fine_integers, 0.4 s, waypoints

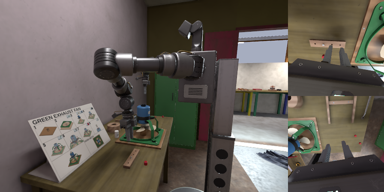R 495 -300 302, 0 0 -100, 27 -96 0, 36. L 388 264 104, -8 -1 -100, -10 -100 2, 24. Base. Camera 51 950 459, 34 -93 -14, -94 -34 0
49546,-29964,30164,31113,4284,24,3636,38751,26431,10448,31238,-1502,-1198,2360,0,0,0

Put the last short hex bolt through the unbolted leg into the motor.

49544,-29937,30163,31109,4283,21,3636,36833,31395,8045,30519,5627,-2022,2360,-13,0,0
